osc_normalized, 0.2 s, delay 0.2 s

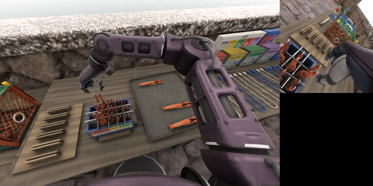R 403 186 219, 1 2 -100, -26 97 1, 27, tips 12 12 104, 13 66 105, 5 37 63, -8 34 56, -18 32 50. Base. Head -1 50. Camera 128 -3 521, 64 -2 -77, -3 -100 0

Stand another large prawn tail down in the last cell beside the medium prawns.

[0.001, 0.000, -0.088, -0.006, 0.008, 0.003, 0.34, 0.000, 0.000, 0.000, 0.000, 0.000, 0.000, 0.000, 0.000, 0.000, 0.000, 0.000, 0.000, 0.000, 0.000, 0.000, 0.000, 0.000, 0.000, 0.000, 0.000]
